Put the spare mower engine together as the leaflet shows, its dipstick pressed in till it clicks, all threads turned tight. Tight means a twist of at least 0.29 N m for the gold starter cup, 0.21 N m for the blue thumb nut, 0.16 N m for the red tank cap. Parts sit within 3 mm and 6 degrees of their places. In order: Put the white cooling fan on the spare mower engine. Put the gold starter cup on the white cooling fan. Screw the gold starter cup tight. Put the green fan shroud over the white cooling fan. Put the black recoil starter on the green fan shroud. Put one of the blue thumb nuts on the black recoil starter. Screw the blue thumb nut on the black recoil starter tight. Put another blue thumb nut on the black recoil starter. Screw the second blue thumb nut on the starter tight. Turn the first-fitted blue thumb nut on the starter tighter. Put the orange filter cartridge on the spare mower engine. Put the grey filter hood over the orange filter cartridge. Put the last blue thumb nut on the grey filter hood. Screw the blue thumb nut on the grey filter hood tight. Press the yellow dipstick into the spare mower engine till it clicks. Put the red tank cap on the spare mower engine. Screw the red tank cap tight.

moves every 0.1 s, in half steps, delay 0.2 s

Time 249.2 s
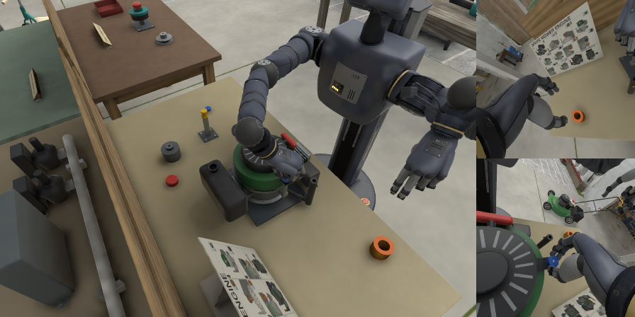C550 R527670380500600500600500490019t515530624i524565625m506564624r490540560l479541554e514632454 L591641352500600500563500577058t515490625i524417626m506417625r490460566l478461560e676632362

R500500500500522500500e469496528
R500498500500554500500
R500500502500574500500t502519494i498491498m500493498r499501499l500501499e427488578
R502500502498580500500t504521493i498490497m500492497
R502498502498564500500t506522492i498489497m500491497r499501499l500500499
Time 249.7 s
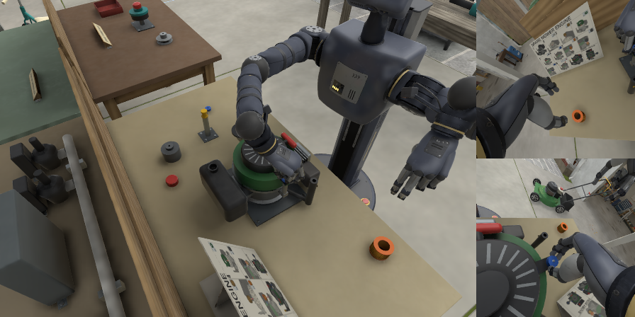C550 R527670380500600501593500464019t513531624i524565625m506564624r491541557l478542552e507632461 L591641352500600500563500577058t515490625i524417626m506417625r490460566l478461560e677632362

R502498500500530500500r500502499
R502500500500508500500t509522492
Rm500490496
hold
R502498500500508500500
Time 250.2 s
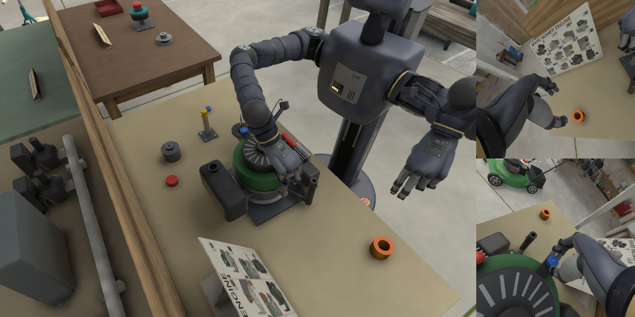C550 R527670380500600500574500433018t511531624i524564625m506564625r490543556l478542551e498628472 L591641352500600500563500577058t515490625i524417626m506417625r490460566l478461560e676633362

R502498500500522500500
R502500500500532500500t510522492m499491496e493474521
R504498503500536500500
R504498503500538500500
R504500501500536500500
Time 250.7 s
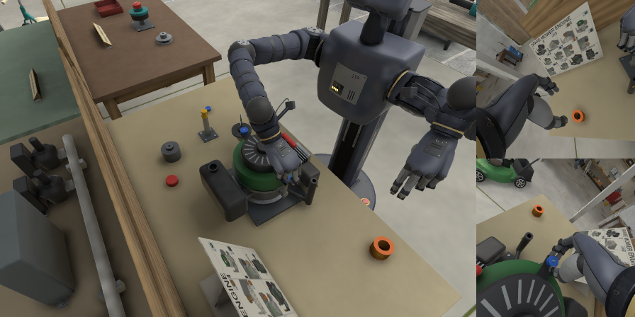C550 R527670380500600500561500421018t512531624i524564625m506564625r490543556l478542551e496625475 L591641352500600500563500577058t515490625i524417626m506417625r490460566l478461560e676633362

R504498501500528500500t511523492
hold
hold
hold
R504498501500516500500t512523492i497489496
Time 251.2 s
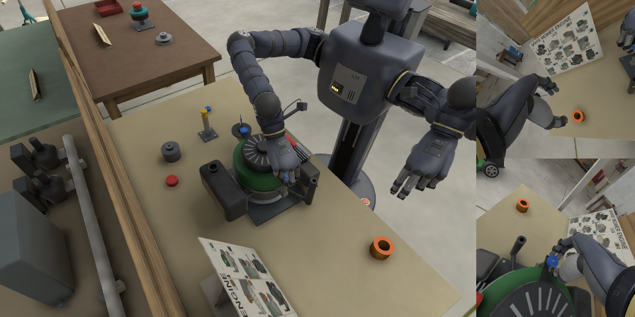C550 R527670380500600500541500409018t512531624i524564625m506564624r490543556l478542551e496619479 L591641352500600500563500577058t515490625i524417626m506417625r490460566l478461560e676633362

R506498501500530500500e511460506
R506498501500536500500
R504498499500536500500
R504498499500536500500
R504498499500534500500
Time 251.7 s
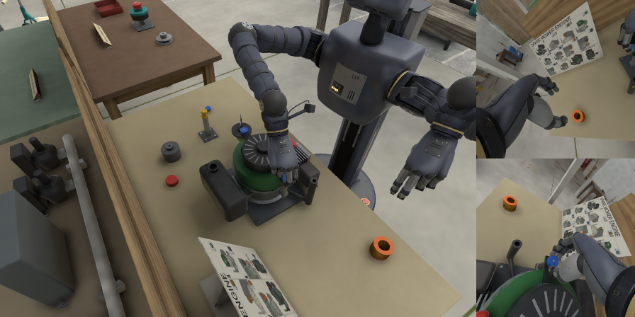C550 R527670380500600500521500402018t512531624i523564625m506564624r490543556l478542551e498613480 L591641352500600500563500577058t515490625i524417626m506417625r490460566l478461560e676633362

R504498499500520500500t513523491m500491497
hold
R504498499500502500500
hold
R504498499500504502500
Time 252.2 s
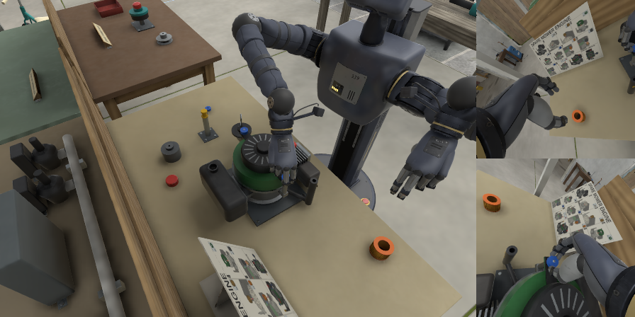C550 R527670380501600500503500400018t513531624i523564625m506564625r490543556l478542551e501606480 L591641352500600500563500577058t515490625i524417626m506417625r490460566l478461560e676633362

R504498499500516502500e519474493
R504498499500530500500
R505498497500536500500
R505498497500538500500
R505498497500538500500t514524491
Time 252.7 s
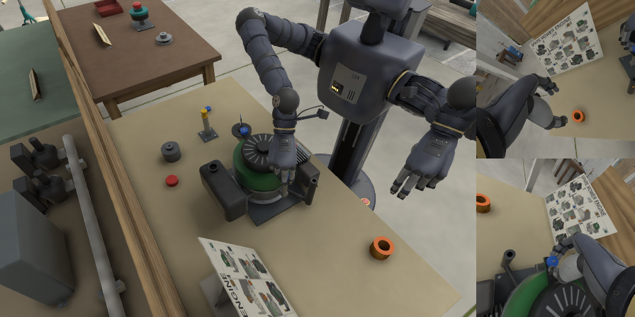C550 R527670381500600500488500401018t513531624i523564625m506564625r490543556l478542551e504601479 L591641352500600500563500577058t515490625i524417626m506417625r490460566l478461560e676633362

R505498497500536500500e523488483
R505498497500522500500
R505498497500508500500
hold
hold
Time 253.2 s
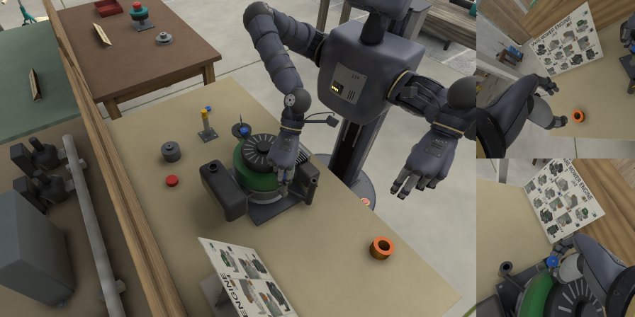C550 R527670381501600499462500407019t513530624i523564625m506564625r490543556l478542551e510597476 L591641352500600500563500577058t515490625i524417626m506417625r490460566l478461560e676633362

R505498497500516500500
R505498497500530500500
R505498497500534500500e522496479
R505498497500536500500e512508478
R503498494500536500500e508516475
R503498494500532500500e508516477
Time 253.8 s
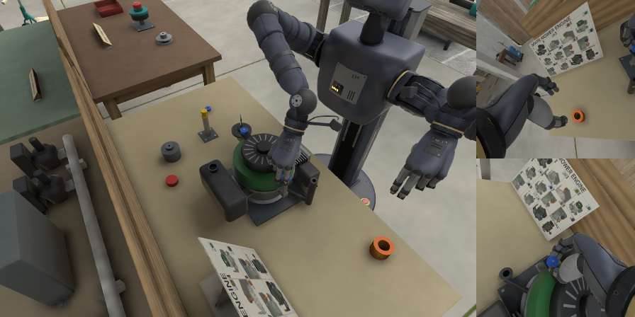C550 R527670381500600500447500415019t512531624i523564625m506564625r490543556l478542551e514595474 L591641352500600500563500577058t515490625i524417626m506417625r490460566l478461560e676633362

R500500498502522502500t508522492m499489496
Rt503521492
Rt494513496i499490497m500486495
Rt489512496i500493498m500489496
R501498506500502500500
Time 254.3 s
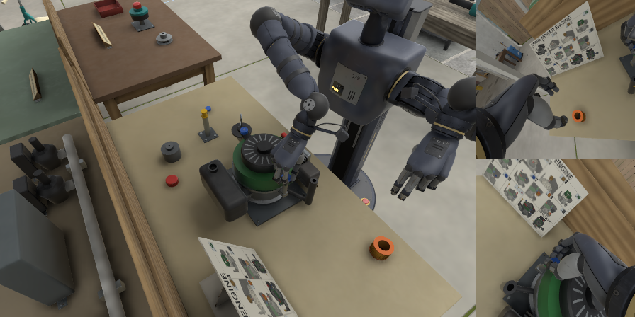C550 R528670379500600500430500429005t529542621i522560624m505564625r490543556l478542551e515598469 L591641352500600500563500577058t515490625i524417626m506417625r490460566l478461560e676633362

R501498508500510500500t490506498i499493498m500489496e492512497
R499500508502518500500e491522491
R499500508502522500500t491506498m500488495e494524487
R499500508502520500500t491505498e496522487
R498502510502512500500t491501500i499495498m500489495e495514493
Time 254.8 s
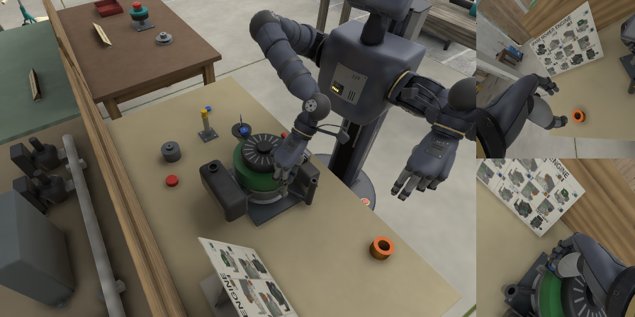C550 R528670379500600499425500434000t527550618i523557624m506563625r490543556l478542551e515600468 L591641352500600500563500577058t515490625i524417626m506417625r490460566l478461560e676633362

R498502510t491497502i500497500m500490497
R498502510502502500500t490494503i500499500m500492497
Rt490492504i501500500m500493498
Rt490491504i500501500m500494498
Rt490487505i500503500m500497498r500499502l500499501
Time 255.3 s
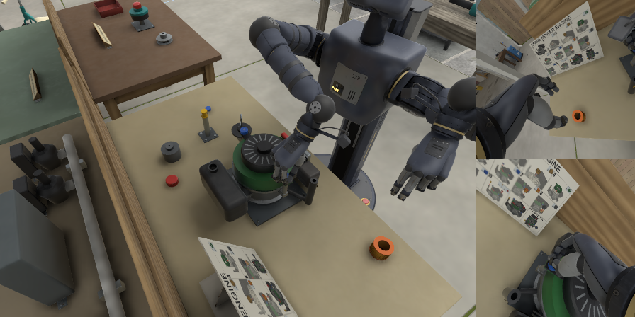C550 R528669378500600499419499442000t526551618i523557624m506563626r490543556l478542551e514603466 L591641352500600500563500577058t515490625i524417626m506417625r490460566l478461560e676633362

Rt489479506i500508501m500503499r500499503l501499503e491512503
Rt489473506i500510501m500507499r500498508l501498507
Rt488471506i501509501m500507500r500499505l501499505
Rt486472504m500505500
Rt487477502m500502500r500500502l500500502
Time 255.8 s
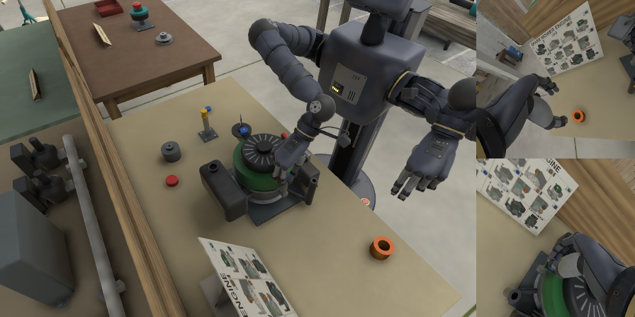C550 R528669379500600499419499442007t525544620i523566625m506566625r490542559l478540554e514605466 L591641352500600500563500577058t515490625i524417626m506417625r490460566l478461560e676633362

Rt497494500
Rt502503500r500500502
Rt504507500r500500502l500500501e494508499
hold
Rr500499501e492514499
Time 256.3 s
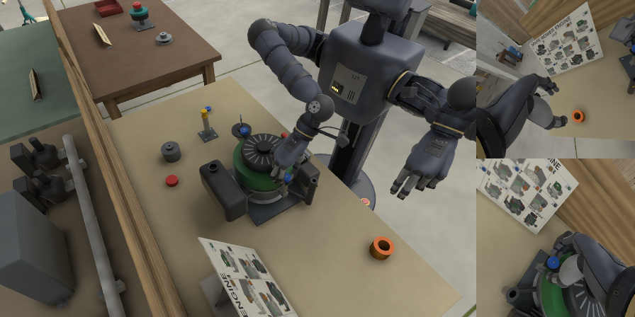C550 R528670380500600500419500442039t512517624i524571626m506571625r490541564l478540558e513605466 L591641352500600500563500577058t515490625i524417626m506417625r490460566l478461560e676633362

R500498500r500499501l501499501
hold
hold
hold
R499498504500484500500e474526510
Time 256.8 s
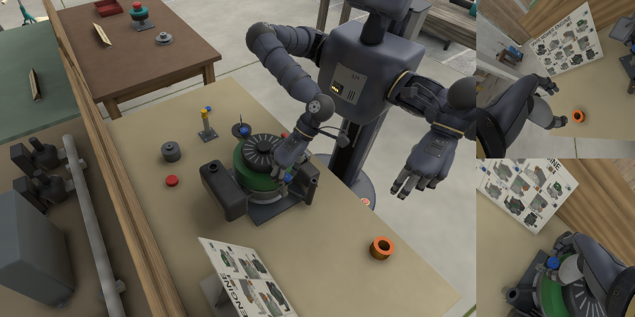C550 R528670380500600500419500442034t515522624i524571626m506571625r490540566l479539560e512607466 L591641352500600500563500577058t515490625i524417626m506417625r490460566l478461560e676633362

R499498504500466500500
R495500503498454498500
R498500502498446500500t500504500i500494499m500496500
R500502502500450500500t500511500i500493499m500489500
R500504502500462500500
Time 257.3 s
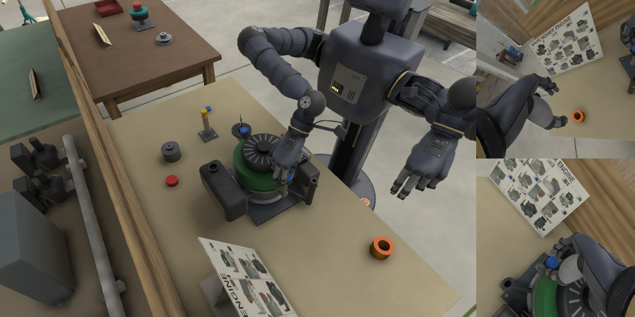C550 R527669380500600500438500422034t515522624i524571626m506571625r490540566l479539560e505612470 L591641352500600500563500577058t515490625i524417626m506417625r490460566l478461560e676633362

R500502500500478500500t500504500i500495500m500495500
Rt500506498i499498499m500496498
Rt501520493i498491497m500490495r500500497l500501498
R502502500t503534486i497485495m499484492l500500497
Rt504537483i497483494m499482491r500500497l501500497
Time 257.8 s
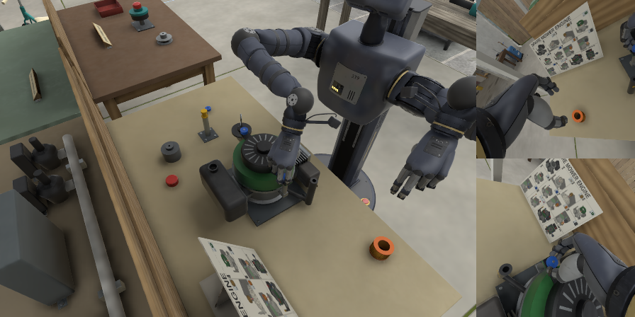C550 R527670380500600500459500409021t516528625i524564625m506564626r490540566l479539560e500615475 L591641352500600500563500577058t515490625i524417626m506417625r490460566l478461560e676633362

Rr500500497l501500497
R500500500500502500500i498483494r500500497
Rr500500497l500500498
Rr500500497l500500498
hold
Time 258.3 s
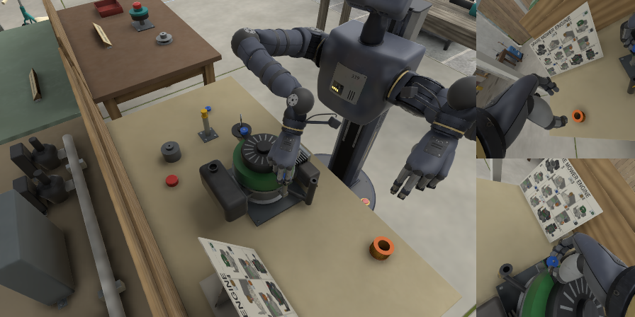C550 R528670380500600500458500409018t514530624i524564625m506563625r490540561l479539555e500615475 L591641352500600500563500577058t515490625i524417626m506417625r490460566l478461560e676633362

Rt505532486i497484494m500483492r500501497l500501498
R500500498500504500500t504525491i498488496m500487495l500501498
R502500498500518500500t504527490i498487496m499486494
R502500498500530500500t505531487i497486495m499484493r499501499l500501499
R502500498500536500500t506534484i497484494m499482491r499501499l500501499
R502500498500538500500t507536483i497484494m499481491
